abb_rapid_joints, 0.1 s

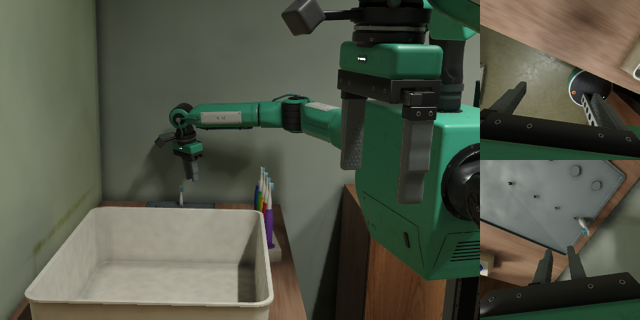R joints 74 87 -78 63 -96 93 -50, 404 -835 120, -16 -6 -98, 43 -90 -1, 25. L joints 166 68 -134 97 118 -115 26, 432 487 474, 0 0 -100, 0 -100 0, 110. Torso joints 599. Base. Camera 685 968 606, -23 -95 -23, -97 23 2
T_ROB_R: MoveAbsJ [73.7,87.2,-77.9,62.8,-96.1,92.8,-49.8], vmax, fine, tool0;
T_ROB_R: g_MoveTo 24.9;
T_ROB_L: MoveAbsJ [166.2,67.7,-134.2,97.4,118.2,-115.2,25.5], vmax, fine, tool0;
T_ROB_L: g_MoveTo 110.0;
Set_torso [599.0];
Set_base [0.0,0.0,0.0];

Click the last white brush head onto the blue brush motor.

T_ROB_R: MoveAbsJ [73.5,80.3,-77.7,49.8,-99.8,90.9,-60.2], vmax, fine, tool0;
T_ROB_L: MoveAbsJ [166.3,67.8,-134.2,97.4,118.2,-115.3,25.5], vmax, fine, tool0;
Set_base [-0.1,0.0,0.0];
